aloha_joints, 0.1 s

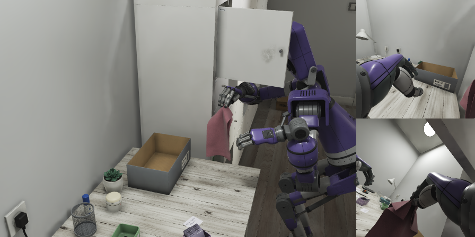R joints 104 7 -63 110 -155 32 -137, 464 262 280, 30 80 -51, 18 48 86, 0, tips 13 40 124, 22 49 125, 5 51 127, -13 47 122. L joints 28 40 84 131 75 -97 36, 332 490 225, 64 -29 -71, -67 -66 -33, 40, tips 15 -19 125, 21 -74 126, 4 -74 125, -12 -75 122. Torso joints 258. Camera 165 1802 947, 29 -86 -43, -95 -32 -1
[0.481, 0.697, 1.466, 2.285, 1.303, -1.685, 0.622, 0.41, 0.015, -0.019, 0.125, 0.021, -0.074, 0.126, 0.004, -0.074, 0.125, -0.012, -0.075, 0.122, 1.817, 0.130, -1.104, 1.928, -2.711, 0.562, -2.396, 0.00, 0.013, 0.040, 0.124, 0.022, 0.049, 0.125, 0.005, 0.051, 0.127, -0.013, 0.047, 0.122, 0.258]

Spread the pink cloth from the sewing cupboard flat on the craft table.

[0.496, 0.557, 1.446, 2.302, 1.262, -1.649, 0.674, 0.41, 0.015, -0.019, 0.124, 0.021, -0.074, 0.125, 0.004, -0.075, 0.125, -0.012, -0.075, 0.122, 1.829, 0.020, -1.115, 1.818, -2.756, 0.572, -2.396, 0.00, 0.020, 0.077, 0.105, 0.018, 0.027, 0.114, 0.005, 0.036, 0.119, -0.013, 0.047, 0.122, 0.258]
